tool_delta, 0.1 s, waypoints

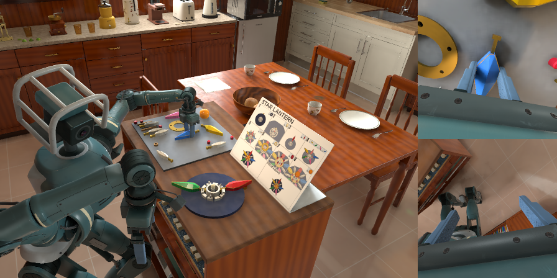R -133 632 530, 0 100 0, -1 0 -100, 110. L -75 884 1392, 0 100 1, 60 0 -80, 37. Base. Camera 911, 1 55 83, 100 -2 0

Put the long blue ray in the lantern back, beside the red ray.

R500500500 L499504465500499500490 B499500500
